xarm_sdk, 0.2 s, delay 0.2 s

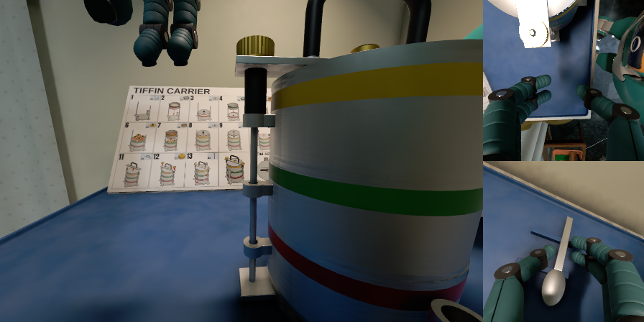R 575 -306 31, 26 -78 -57, -76 -53 38, 20, tips 0 -19 146, 12 18 146, -12 17 146. L 281 112 213, 1 0 -100, -97 -25 -1, 32, tips 0 25 145, 12 -24 147, -12 -24 147. Base. Head 16 11. Camera 190 26 152, 94 28 -18, 28 -96 0
right.set_servo_cartesian([575.2, -306.5, 30.7, 146.7, -46.5, -29.2])
right.set_gripper_position(133)
right.move_thumb(0.0, -19.0, 146.0)
right.move_index(11.5, 18.2, 146.3)
right.move_middle(-11.5, 17.5, 146.4)
left.set_servo_cartesian([280.6, 112.0, 212.8, -179.3, 0.1, -75.3])
left.set_gripper_position(215)
left.move_thumb(0.0, 24.9, 145.1)
left.move_index(11.5, -24.1, 146.6)
left.move_middle(-11.5, -24.0, 146.7)
base.move(0.0, 0.0, 0.0)
head.move(16.4, 10.5)

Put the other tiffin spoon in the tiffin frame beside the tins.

right.set_servo_cartesian([575.2, -306.4, 24.1, 146.8, -46.6, -29.3])
right.set_gripper_position(79)
right.move_thumb(0.0, -13.2, 145.6)
right.move_index(11.5, 14.7, 146.3)
right.move_middle(-11.5, 13.5, 146.4)
left.set_servo_cartesian([280.5, 112.1, 212.5, -179.3, 0.1, -75.4])
left.set_gripper_position(216)
left.move_thumb(0.0, 25.0, 145.1)
left.move_index(11.5, -24.6, 146.5)
left.move_middle(-11.5, -23.9, 146.8)
base.move(-0.1, 0.0, 0.0)
